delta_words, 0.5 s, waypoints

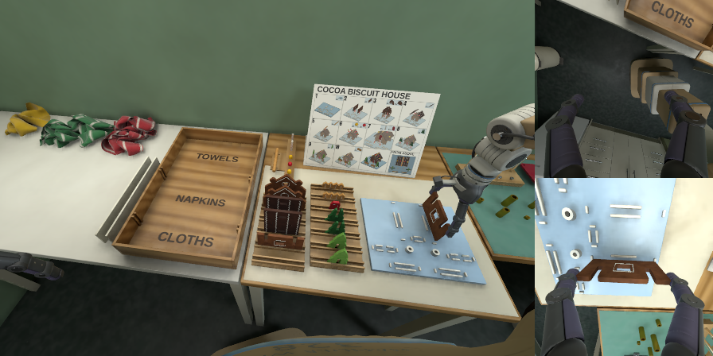R 510 583 379, 0 100 0, 13 0 99, 126, tips 0 -74 146, 0 70 146. L -390 360 105, 0 100 0, 97 0 26, 121, tips 0 69 146, 0 -69 147. Base. Camera 673, 0 76 65, 100 0 0

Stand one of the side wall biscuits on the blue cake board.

R left 3 down 8 away 1 tipnear 1 close 14t500511504i500480504 L right 0 tipaway 0 close 1t500500500i500501499
